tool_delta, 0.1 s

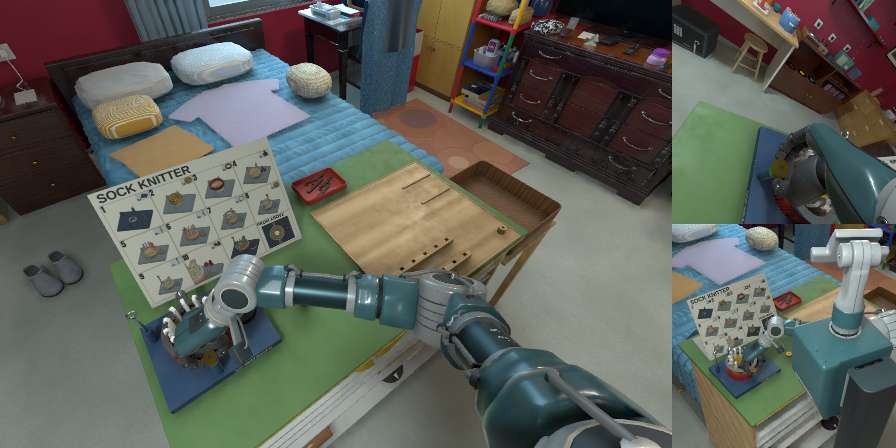R -246 649 249, 0 100 1, -96 0 -29, 24, tips 12 27 124, 24 65 125, 6 66 125, -10 43 56, -22 42 51. Base. Head -20 47. Camera 745, 0 73 68, 100 0 0

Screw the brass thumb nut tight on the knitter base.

R501500500499501444508t502496500i500504500m500504500r500499505l500499503
